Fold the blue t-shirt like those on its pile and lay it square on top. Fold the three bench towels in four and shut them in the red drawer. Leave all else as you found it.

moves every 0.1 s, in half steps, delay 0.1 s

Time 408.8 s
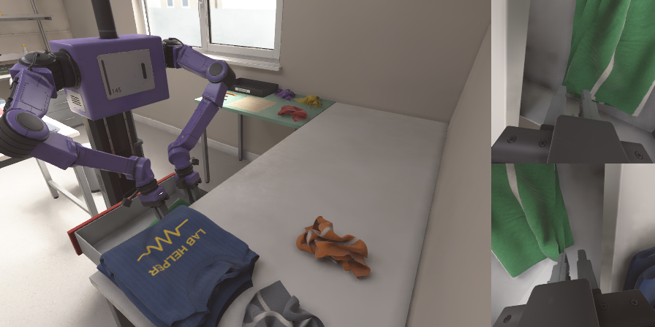C530 R431668436536591481580459456017e369564398 L450673472522597488415525546024e478557517

R483502513
R472506522502498503500
R462512529502496506497
R459516532503496508500
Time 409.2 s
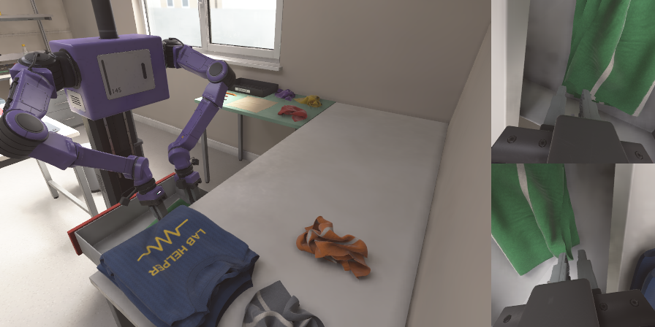C530 R427669440534592482581462456017e368564398 L450673472522597488415525546024e478557517

R459522532503496508500
R468526525504496505500
R477534516504496505500
R485542507
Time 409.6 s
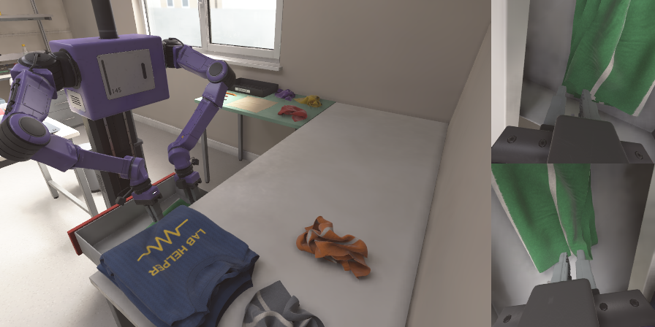C530 R421673444531594485584465458014e369567399 L450673472522597488415525546024e478557517

R490550503
R493552501e501532514
R496548498e499532516
R499534496498500497500
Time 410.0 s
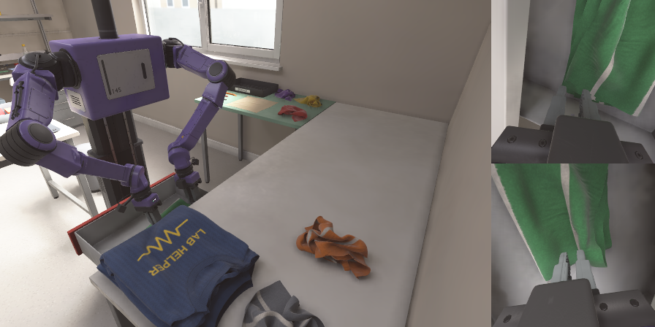C530 R419682444530594486584466458014e369572401 L450673472522597488415525546024e478556517

R508520494496500495500
R518510491495500491500
R530506487495500491500
R535504483494500489500
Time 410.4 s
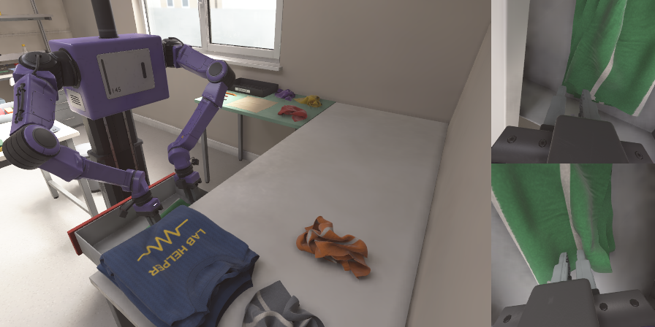C530 R422685443534592483583462459014e370575403 L450673472522597488415525546024e478556517

R535502483495500491500
R532502483494500489500
R532500483494500489500
R532500483494500489500
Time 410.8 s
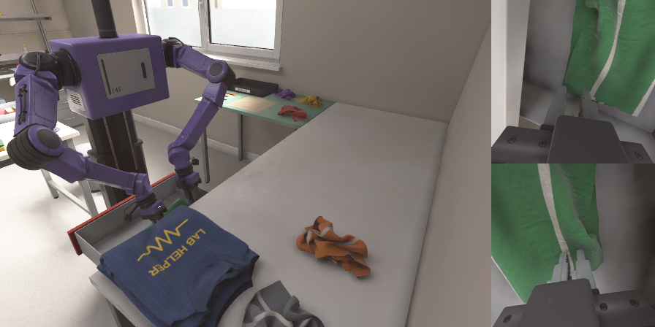C530 R428686440540589480580455460014e371576404 L450673472522597488415525546024e478556517

R532498483494500489500
R529500485494500489500
R525500486495500491500
R517498492497502492500
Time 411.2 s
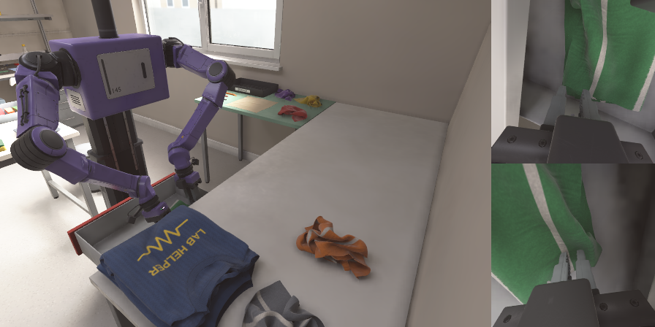C530 R433686437545586477577449462014e372577405 L450673472522597488415525546024e478556517

R509496495499502496503
R500486500501502502500
R494476502505502509500
R488460507507502512500
